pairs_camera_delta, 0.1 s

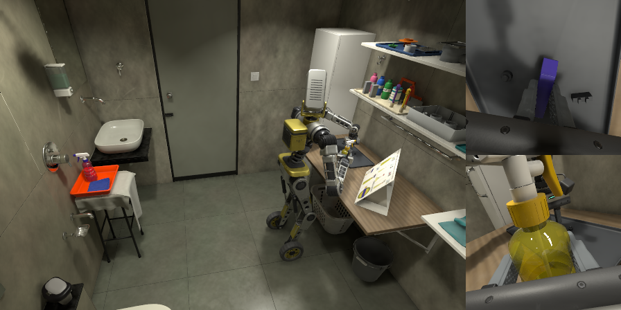R 863 -13 1983, 43 -40 81, 90 24 -36, 60. L 977 -36 2180, 0 84 54, -99 -9 14, 18. Base. Camera 2003, 0 -84 -54

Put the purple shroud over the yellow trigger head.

R: position x=+0 y=+0 z=+0 grip=-9 | L: position x=-10 y=-22 z=-27 rotation rx=+0.0 ry=+3.2 rz=+2.7 grip=-18
